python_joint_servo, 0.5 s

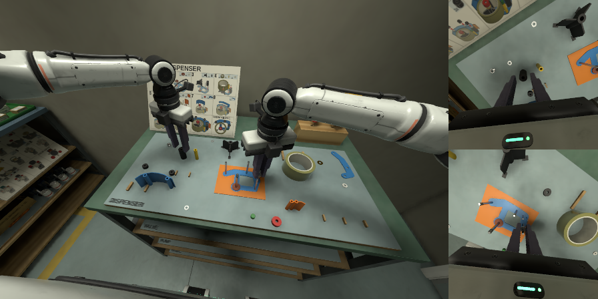R joints 90 23 -90 96 90 -91 53, 451 -64 65, 0 -1 -100, 33 -94 0, 13. L joints 107 37 -112 85 104 -80 23, 526 223 79, 0 0 -100, -36 -93 0, 40. Torso joints 344. Base. Head 8 45. Camera 150 11 465, 70 9 -71, 13 -99 0
right.servo_j([1.577, 0.401, -1.565, 1.671, 1.577, -1.584, 0.932])
right.gripper.move(0.013)
left.servo_j([1.863, 0.648, -1.959, 1.482, 1.823, -1.393, 0.401])
left.gripper.move(0.040)
torso.move(0.344)
base.move(0.000, 0.000, 0.000)
head.move(0.131, 0.792)

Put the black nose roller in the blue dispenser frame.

right.servo_j([1.507, 0.397, -1.611, 1.660, 1.506, -1.515, 0.927])
right.gripper.move(0.009)
left.servo_j([1.822, 0.644, -1.976, 1.478, 1.798, -1.347, 0.402])
